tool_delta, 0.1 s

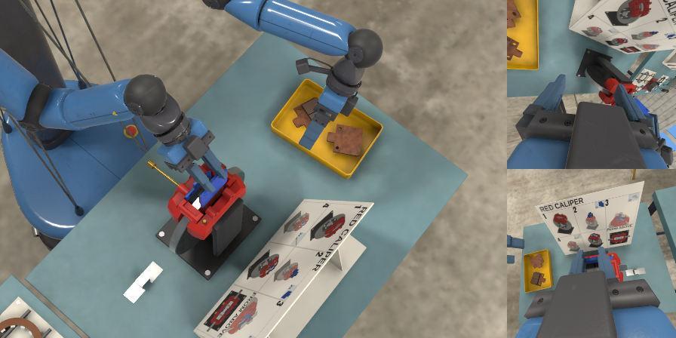R -25 1336 495, 55 71 -45, -63 0 -77, 26. L 184 1412 640, -34 86 -38, -35 -49 -80, 94. Base. Camera 1716, 4 93 36, 100 -4 0

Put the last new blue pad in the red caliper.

R488501511501501501474 L500500500 B500500500
